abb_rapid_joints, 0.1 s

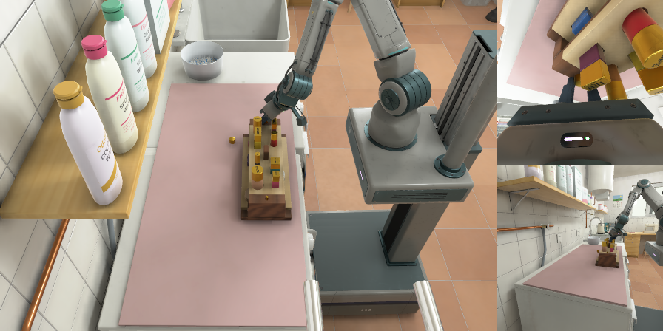R joints -122 -39 -115 142 -103 54 130, 452 -88 115, 37 -35 -86, 68 73 0, 22. Torso joints 583. Base. Camera 523 942 1038, -1 -66 -75, -100 2 -1
MoveAbsJ [-122.1,-39.3,-115.0,141.8,-102.8,53.7,129.8], vmax, fine, tool0;
g_MoveTo 21.7;
Set_torso [582.9];
Set_base [0.0,0.0,0.0];

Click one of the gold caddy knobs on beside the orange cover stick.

MoveAbsJ [-121.9,-39.4,-114.9,141.4,-102.1,53.2,128.8], vmax, fine, tool0;
g_MoveTo 11.7;
